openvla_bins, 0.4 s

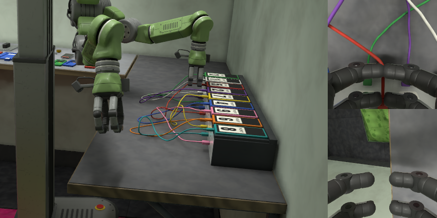R -132 61 1046, 5 100 -8, 6 8 100, 15, tips 18 -16 131, 18 15 130, -18 15 130, -18 -16 130. L 122 -91 1712, -8 95 32, 5 -31 95, 0, tips 18 6 130, 18 -4 130, -18 -7 129, -18 9 129. Base. Camera 523, 8 -95 -31

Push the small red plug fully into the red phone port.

128 128 128 128 128 128 30 128 128 128 128 128 128 128 128 128 128 128 128 130 127 129 128 128 128 0 128 128 128 128 128 128 128 128 128 128 128 128 128 128 128
